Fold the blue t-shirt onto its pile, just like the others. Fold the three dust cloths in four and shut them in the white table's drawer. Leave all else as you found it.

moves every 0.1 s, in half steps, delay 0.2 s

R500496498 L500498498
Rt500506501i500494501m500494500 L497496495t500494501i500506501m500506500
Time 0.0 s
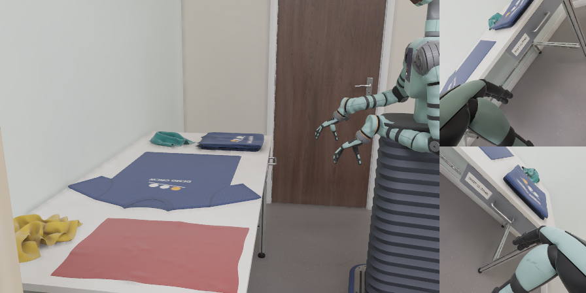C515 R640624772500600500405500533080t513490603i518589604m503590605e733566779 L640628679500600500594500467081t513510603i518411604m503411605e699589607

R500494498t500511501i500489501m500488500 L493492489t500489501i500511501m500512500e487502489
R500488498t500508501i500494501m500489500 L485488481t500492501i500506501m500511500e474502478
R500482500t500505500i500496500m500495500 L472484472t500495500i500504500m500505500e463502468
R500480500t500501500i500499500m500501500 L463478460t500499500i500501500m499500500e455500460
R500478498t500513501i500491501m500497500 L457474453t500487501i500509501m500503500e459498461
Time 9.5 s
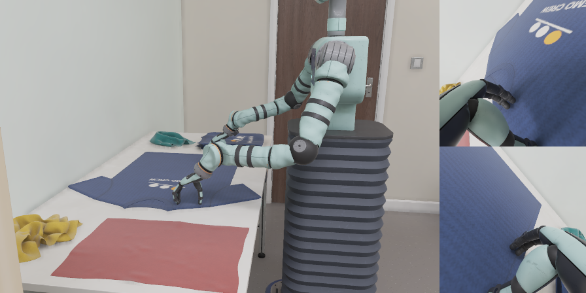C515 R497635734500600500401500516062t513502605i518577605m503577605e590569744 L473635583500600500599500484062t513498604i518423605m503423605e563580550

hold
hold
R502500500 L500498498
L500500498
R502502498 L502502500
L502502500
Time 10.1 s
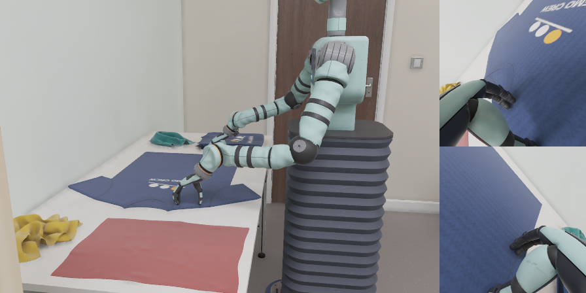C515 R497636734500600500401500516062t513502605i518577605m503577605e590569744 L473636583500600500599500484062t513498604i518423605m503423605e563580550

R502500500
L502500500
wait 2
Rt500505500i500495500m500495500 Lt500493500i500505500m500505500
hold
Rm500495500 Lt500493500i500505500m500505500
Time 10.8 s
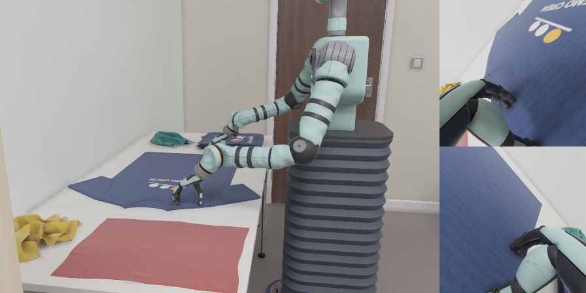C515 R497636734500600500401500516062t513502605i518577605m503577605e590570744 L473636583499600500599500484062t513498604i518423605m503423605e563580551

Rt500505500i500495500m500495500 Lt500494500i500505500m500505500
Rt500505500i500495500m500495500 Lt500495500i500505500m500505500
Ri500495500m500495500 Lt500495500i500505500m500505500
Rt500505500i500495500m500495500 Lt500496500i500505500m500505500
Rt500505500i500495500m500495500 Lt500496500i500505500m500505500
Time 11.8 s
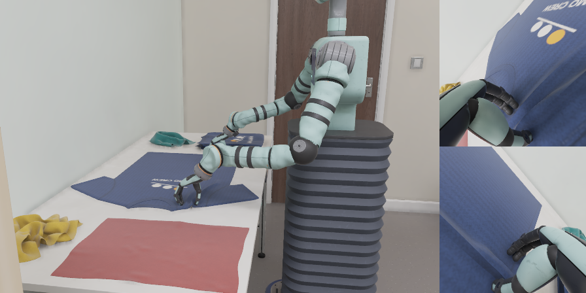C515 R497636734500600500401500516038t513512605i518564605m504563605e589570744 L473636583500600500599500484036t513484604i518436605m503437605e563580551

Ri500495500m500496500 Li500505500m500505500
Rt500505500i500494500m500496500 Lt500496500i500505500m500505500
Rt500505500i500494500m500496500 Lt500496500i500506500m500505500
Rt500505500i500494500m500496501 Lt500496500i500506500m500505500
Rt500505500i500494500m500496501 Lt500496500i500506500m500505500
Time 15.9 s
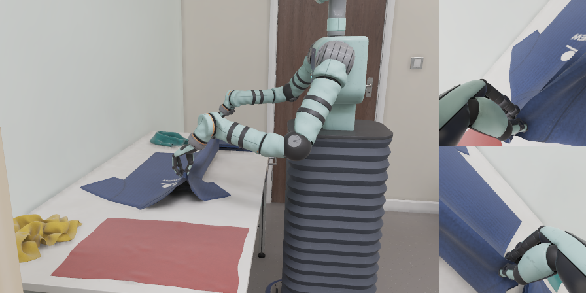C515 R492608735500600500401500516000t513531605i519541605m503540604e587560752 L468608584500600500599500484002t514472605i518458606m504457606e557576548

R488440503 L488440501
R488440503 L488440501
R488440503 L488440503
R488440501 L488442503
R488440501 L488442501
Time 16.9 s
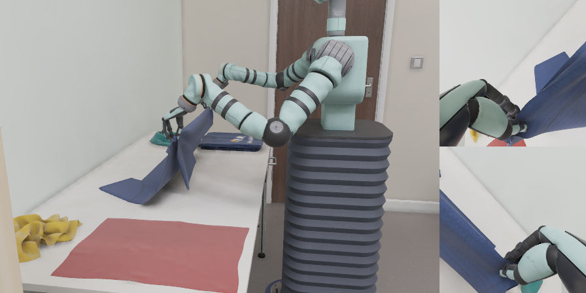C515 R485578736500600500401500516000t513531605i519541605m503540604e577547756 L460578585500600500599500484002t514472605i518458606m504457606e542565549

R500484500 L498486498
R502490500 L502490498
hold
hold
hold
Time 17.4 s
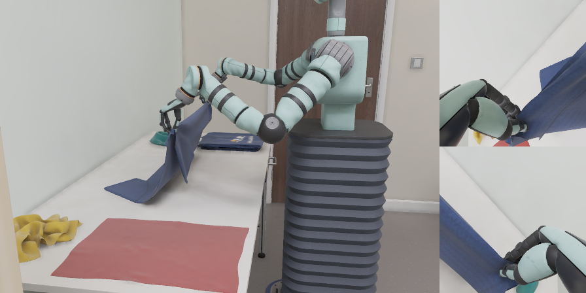C515 R483573737500600500401500516000t513531605i519541605m503540604e575545757 L459572585500600500599500484002t514472605i518458606m504457606e539563549

hold
hold
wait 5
R504502498 L502502498
R506508498500500502500 L504508498500500502500
R508516498500500504500 L508516498500500504500
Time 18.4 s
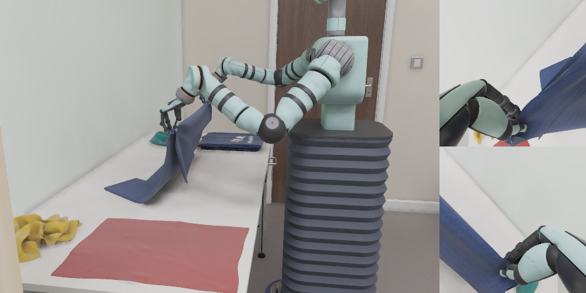C515 R484573737500600500401500516000t513531605i519541605m503540604e575545757 L459572585500600500599500484002t514472605i518458606m504457606e539563549

R510524499500500506500 L512524499502500506500
R514532499502500508500 L516534497502500508500
R520540497502500508500 L520542497500500508500
R524542495500500508500 L524544495500500508500
R528542494501500510500 L528542494503500510500
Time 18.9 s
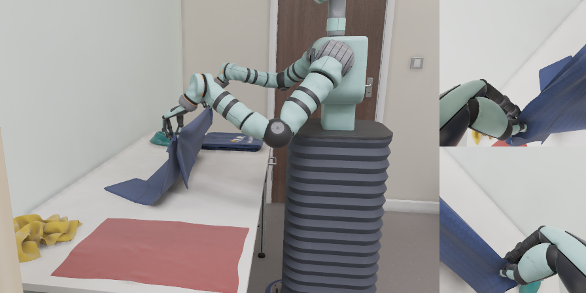C515 R485579736496600501401496516000t513531605i519541605m503540604e580549757 L461579585496600501599505484002t514472605i518458606m504457606e544567548

R532540494503500510500 L532540494503500510500
R536538494503500510500 L536538494503500510500
R538536494501500512500 L538536492503500510500
R540534494501500510500 L540536492501500510500
R540534492503500510500 L540534494501500510500
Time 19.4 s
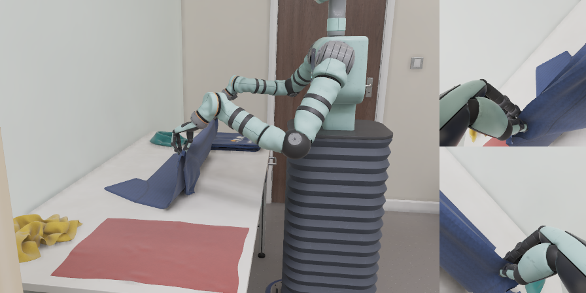C515 R493591735487599502402487516000t513531605i519542605m503540604e591556756 L468591584487599502598513484001t514471605i518458606m504457606e558575544

R540534492503500510500 L540534494503500510500
R540534494501500510500 L540534492503500510500
R538534494501500510500 L540536492501500510500
R540536494503500510500 L540536494501500510500
R540534494503500510500 L538534494503500510500
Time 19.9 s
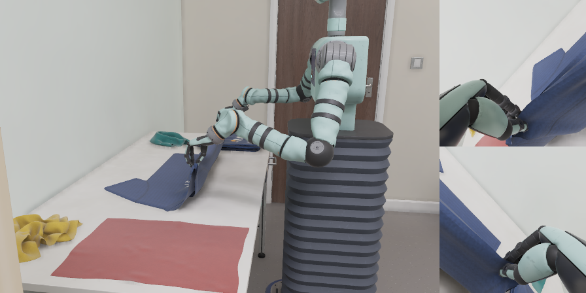C515 R502600733478598503404478515000t513531605i519542605m503540604e605563754 L478600582478598503596522485001t514471605i518458606m504457606e574579541

R540534494503500510500 L538534494503500510500
R540536494503500510500 L540534492503500510500
R540534494501500510500 L540536492503500510500
R540534494501500510500e546514473 L540536494501500510500
R540536494503500510500 L540534494501500510500
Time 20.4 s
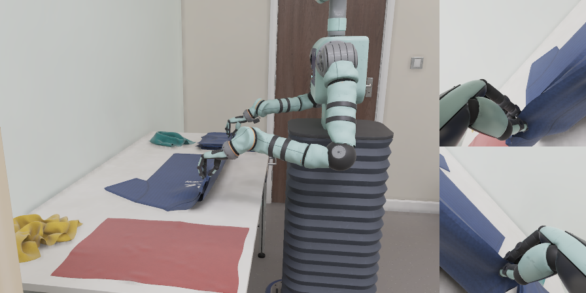C515 R513612732468595505407468515000t513531605i519542605m503540604e619569748 L489612580468595505593532485001t514471605i518457606m504457606e590582541

R538536492503500510500 L540534494503500510500
R538534492501500510500i494471481 L538536492503500510500
R538534494501500510500 L538536492501500510500
R538534494503500510500 L538534492501500510500
R540532494503500510500m501488492 L540532494503500510500
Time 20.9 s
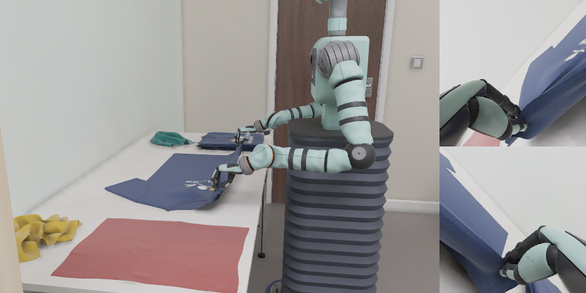C515 R524622730459591506410459514000t513531605i519542605m503540604e632574738 L499622579459591507590541486001t514471605i518457606m504457606e605582544

R542530493502500508500 L542530493502500508500
R542526493500500506500 L540526492500500506500
R536520494500500504500 L536520492500500504500
R530514494 L530514494
R520508497500502502500 L520508497500500502500
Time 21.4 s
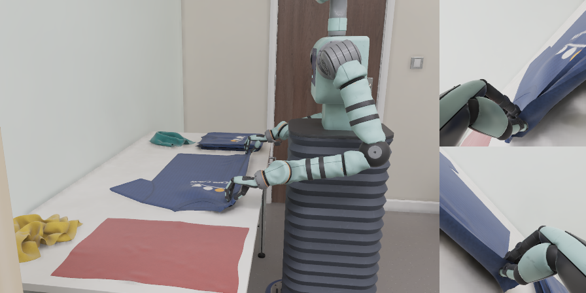C515 R535631728452587507414452514000t513531605i519542605m504540604e644577723 L510631577452587507586549486001t514471605i518457606m504457606e618582551

R510504497500502502500 L510504499
R504502500
hold
hold
hold
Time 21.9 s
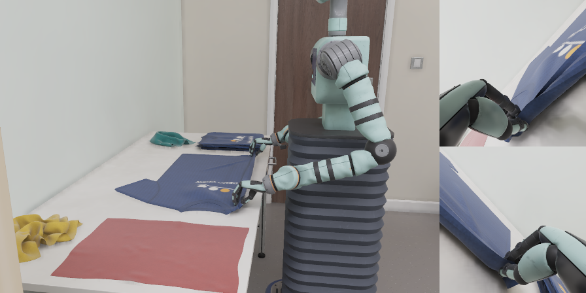C515 R540634727451587508415450514000t513531605i519542605m504541604e647578716 L515634576450586508585550486001t514471605i518458606m504457606e622581553

L500498498
R498498500
R496498500 L500498500
hold
hold
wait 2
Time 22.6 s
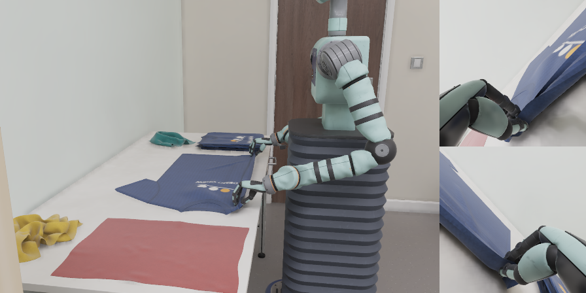C515 R539634727451587508415450514000t513531605i519542605m504541604e647578717 L516634576451587508585550486001t514471605i518458606m504457606e623580553

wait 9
R500496500 L500496500t505458474
R502494500t504532483i496480489m500496496 L502494500t503467483i497519489m500507494
R502494500t500503498i499505500m500516502 L502494500t500495498i500495500m499487500
R502492500t499476500i501530501m500530502 L502492498t499522500i500473501m499473500
R504492500t500469500i500533500m501532501 L504492498t499529500i500470500m499470500
R504492500t500470499i499529498 L504492500t499529499i499471498m500478499
R502492500t500486499i498512498 L502492500t500514499i499486498
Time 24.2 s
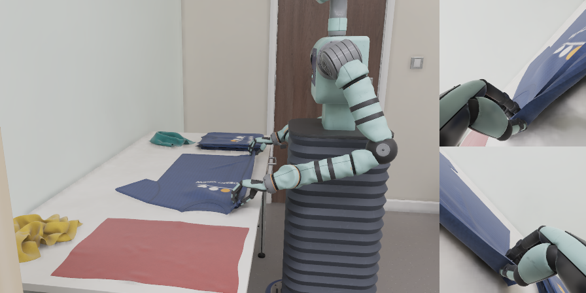C515 R540633727451587508415450514011t513529605i519550607m503555606e648577717 L516633576451587508585550486013t514472605i519449606m504445606e623580553

R502492500i499503499m500503499 L502492500t500504499i499495499
R502492500 L504492500
R502492498 L504492498i500501500
R504492498 L502492498
R504492500t500501500 L502492500
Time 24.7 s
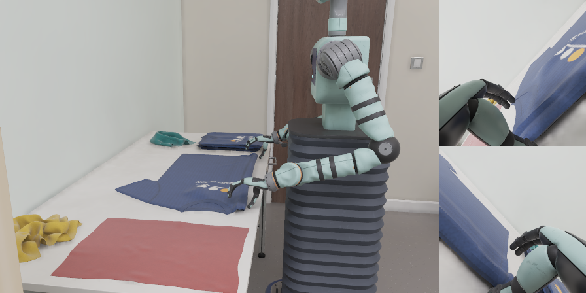C515 R541631727451587508415450514062t513501604i518577605m504576605e650576718 L517631576451587508585550486063t513498604i517423605m504423605e625579552

R502492500 L502492500
R500492500 L502492500
R498488500500500498500 L498488500500500498500
R496480498500500496500 L494482502500500496500
R490466499498500492500 L490466503500500492500
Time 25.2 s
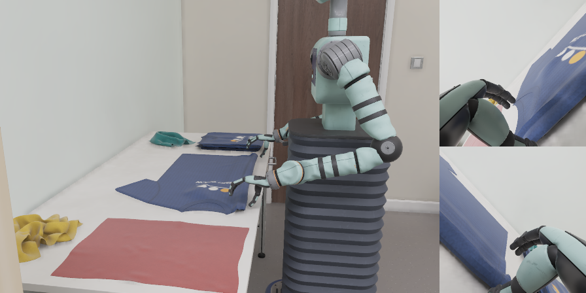C515 R542629727451587508415450514062t513502604i518577605m504577605e651575718 L518629575451587508585550486063t513498604i518423605m504423605e626578551

R480452499497500488500e481470581 L482454505497500486500
R460454504497498482500e452472595 L460456508497500482500
R438466508497498480500e425482589 L441464512497500480500
R427478510497500480500 L427476512497500480500
R423486513497500482500 L423488513497500482500
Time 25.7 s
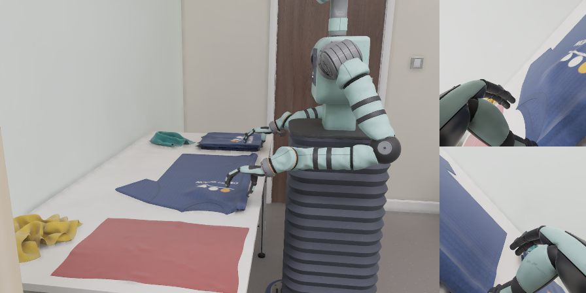C515 R538620727459591506410459515062t513502604i518577605m504577605e646570734 L514620576459591506590541486063t513498604i518423605m504423605e619578543

R423490513497500484500 L423492513497500484500
R425492513497500484500 L423492513497500484500e398506500
R425492513497500484500 L425490513497500484500
R425490513497500484500 L427490512497500486500
R425490513497500484500 L425492511497500486500
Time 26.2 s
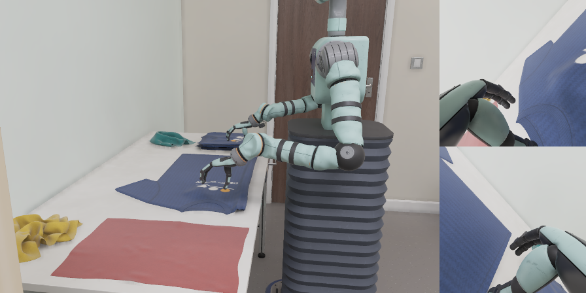C515 R517618730475597504404475516062t513502604i518577605m504577605e620568748 L493617580476597504596525485063t513498604i518423605m504423605e592581541

R425492513497500484500 L425494513497500484500
R425498513497500484500 L425498513497500484500
R427504512497500484500 L427502512499500484500
R430512510499500488500 L432514510499500488500
R436522510500500494500 L436524510498500494500
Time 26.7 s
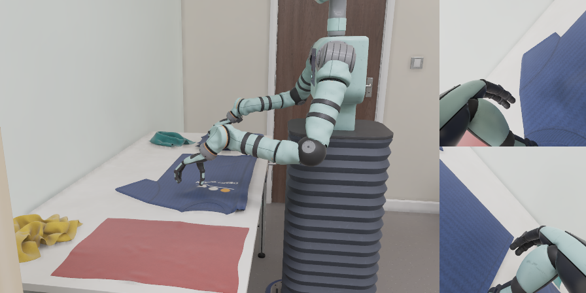C515 R496617734491600501402491516062t513502604i518577605m504577605e594565750 L472617583491600501598509484063t513498604i518423605m504423605e565579546

R446526507500500496500 L446528509498500496500
R458526507500500496500 L458526507
R474518504 L474518504500500498500
R486510503 L486510501
R494504500 L496502500
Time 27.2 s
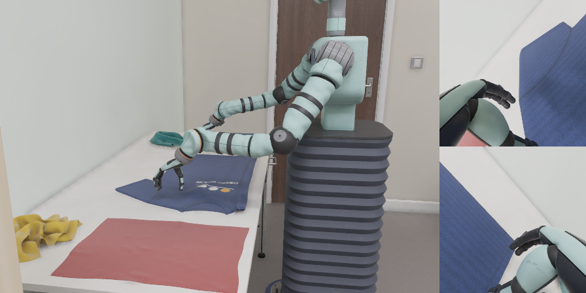C515 R479624736500600500401500516062t513502604i518577605m504577605e574563743 L456624586499600500599501484063t513498604i518423605m504423605e548573555

R500498500500500500500 L500498500
hold
hold
hold
hold
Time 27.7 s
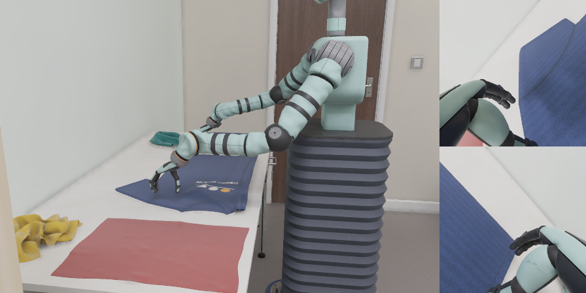C515 R477626737500600500401500516062t513502604i518577605m504577605e571563741 L453626586500600500599500484063t513498604i518423605m504423605e545572557

R504496498
R506496498
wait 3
R502498498 L502498500
R502500498 L502500500
R502504500 L502504500
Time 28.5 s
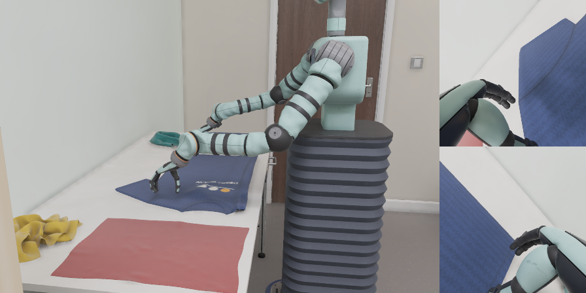C515 R478626737500600500401500516062t513502604i518577605m504577605e572563741 L453626586500600500599500484063t513498604i518423605m504423605e545572557

R502508500 L502508500
R502512498 L502512502
R502516498 L502516502
R502518500 L502518500
R502520500 L504520500
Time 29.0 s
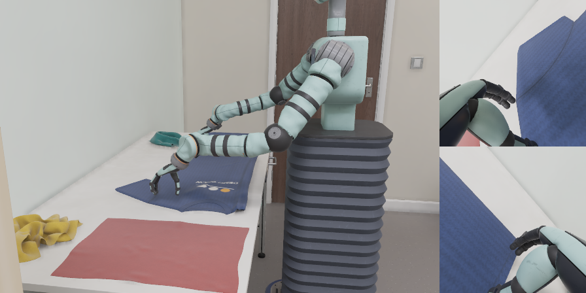C515 R478628737500600500401500516062t513502604i518577605m504577605e571564740 L453628587500600500599500484063t513498604i518423605m504423605e545572558

R502518498 L504518502
R502516498 L502516502
R502512500 L502514500
R502508500 L502510500
R502506500 L502504500
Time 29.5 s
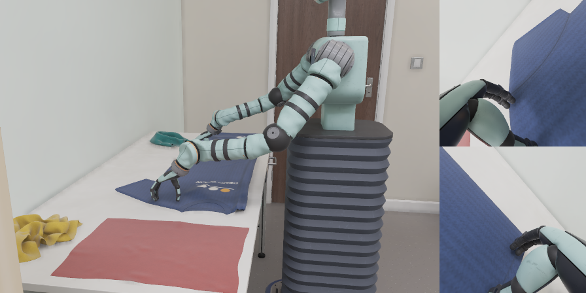C515 R477635736500600500401500516062t513502604i518577605m504577605e570565737 L454634587500600500599500484063t513498604i518423605m504423605e544572560

L502500500
L502500500
Lm500501500
Rm500500501
Lt500500501m500501501
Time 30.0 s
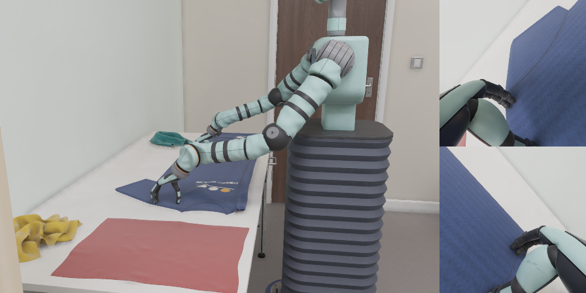C515 R477636737500600500401500516062t513502604i518577605m504577605e569565736 L454636587500600500599500484063t513498604i518423605m504423605e544572561

Rt500503500i500497500m500497500 Lt500495501i500504501m500503501
R506502498t500505500i500494500m500495500 L504500500t500494500i500506500m500505500
R508502498t500505500 L506500498t500496500
R508500500t500505500i500495500m500495500 L508500498t500497500i500504500m500505500
R508500500t500505500i500495500m500495500 L508500498t500496500i500505500m500505500
R508502498t500505500i500495500m500495500 L508500498t500496500i500505500m500505500
R508500498t500505500i500495500m500495500 L508500498t500496500i500505500m500505500
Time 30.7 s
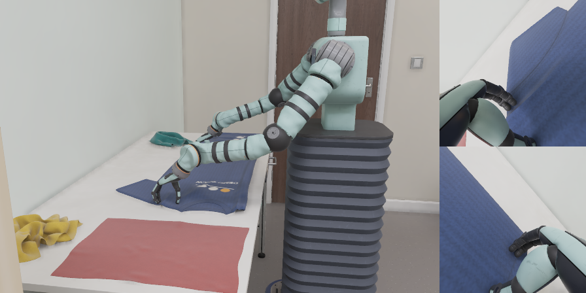C515 R478636737499600500401499516053t512506604i518571605m504572605e570565736 L454636587500600500599500484053t513494605i517429605m504428605e545573561

R510500499t501505500i500495500m500495500 L508500498t500496500i500505500m500505500
R510500499t501505500i500495500m500495500 L508500498t500496500i500505500m500505500
R508500500t501505500i500495500m500496500 L508500498t500496500i500505500m500505500
R508502500t500504500i500495500m500496500 L508500498t500496500i500505500m500505500
R508502500t500504500i500495500m500496500 L508500498t500496500i500505500m500505500
